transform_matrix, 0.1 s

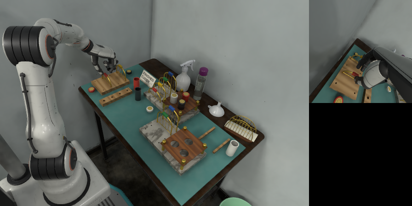R 508 428 125, 3 -1 -100, 100 -5 3, 29, tips 21 41 177, 34 91 178, 9 92 178, -14 57 94, -30 55 84. Base. Camera 44 -465 808, 51 52 -69, 75 -66 5
matrix: 0.050 0.998 0.031 0.508 0.999 -0.049 -0.010 0.428 -0.009 0.031 -0.999 0.125; gripper: 0.029; thumb: 0.021 0.041 0.177; index: 0.034 0.091 0.178; middle: 0.009 0.092 0.178; ring: -0.014 0.057 0.094; little: -0.030 0.055 0.084
base: 0.000 0.000 0.000

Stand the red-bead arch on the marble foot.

matrix: 0.050 0.998 0.031 0.507 0.999 -0.049 -0.010 0.428 -0.008 0.032 -0.999 0.117; index: 0.034 0.092 0.178
